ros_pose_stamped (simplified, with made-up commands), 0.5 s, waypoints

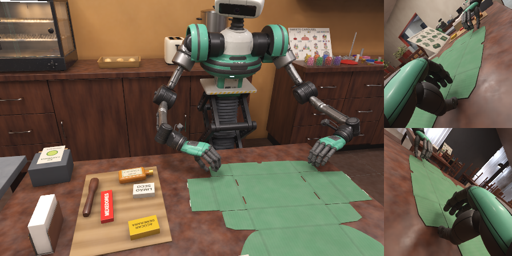R 550 -234 782, 25 44 -86, 43 75 51, 31, tips 15 24 124, 21 70 125, 4 70 125, -12 71 122, -28 73 109. L 579 180 780, 18 -46 -87, -31 81 -50, 29, tips 15 -26 124, 21 -70 125, 4 -70 126, -12 -71 122, -28 -72 109. Base. Camera 1320 -464 1331, -88 17 -44, 18 98 2
right_pose: {position: {x: 0.5497, y: -0.2341, z: 0.7820}, orientation: {x: 0.247, y: 0.933, z: 0.255, w: 0.065}}
right_gripper: {position: 0.0311}
right_thumb: {thumb_x: 0.0149, thumb_y: 0.0237, thumb_z: 0.1244}
right_index: {index_x: 0.0209, index_y: 0.0698, index_z: 0.1249}
right_middle: {middle_x: 0.0041, middle_y: 0.0698, middle_z: 0.1248}
right_ring: {ring_x: -0.0124, ring_y: 0.0706, ring_z: 0.1217}
right_little: {little_x: -0.0277, little_y: 0.0728, little_z: 0.1092}
left_pose: {position: {x: 0.5785, y: 0.1801, z: 0.7800}, orientation: {x: -0.174, y: 0.950, z: -0.253, w: 0.047}}
left_gripper: {position: 0.0290}
left_thumb: {thumb_x: 0.0149, thumb_y: -0.0256, thumb_z: 0.1243}
left_index: {index_x: 0.0209, index_y: -0.0695, index_z: 0.1249}
left_middle: {middle_x: 0.0042, middle_y: -0.0697, middle_z: 0.1255}
left_ring: {ring_x: -0.0124, ring_y: -0.0708, ring_z: 0.1217}
left_little: {little_x: -0.0277, little_y: -0.0724, little_z: 0.1095}
base: {forward: 0.0000, left: 0.0000, turn_left: 0.000}

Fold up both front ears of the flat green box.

right_pose: {position: {x: 0.5500, y: -0.2340, z: 0.7797}, orientation: {x: 0.247, y: 0.933, z: 0.255, w: 0.065}}
right_gripper: {position: 0.0312}
right_thumb: {thumb_x: 0.0150, thumb_y: 0.0237, thumb_z: 0.1244}
right_index: {index_x: 0.0209, index_y: 0.0699, index_z: 0.1250}
right_middle: {middle_x: 0.0041, middle_y: 0.0699, middle_z: 0.1248}
right_ring: {ring_x: -0.0125, ring_y: 0.0714, ring_z: 0.1218}
right_little: {little_x: -0.0276, little_y: 0.0726, little_z: 0.1092}
left_pose: {position: {x: 0.5784, y: 0.1797, z: 0.7773}, orientation: {x: -0.174, y: 0.950, z: -0.253, w: 0.046}}
left_gripper: {position: 0.0360}
left_thumb: {thumb_x: 0.0149, thumb_y: -0.0182, thumb_z: 0.1244}
left_index: {index_x: 0.0209, index_y: -0.0697, index_z: 0.1250}
left_ring: {ring_x: -0.0124, ring_y: -0.0716, ring_z: 0.1217}
left_little: {little_x: -0.0277, little_y: -0.0723, little_z: 0.1094}
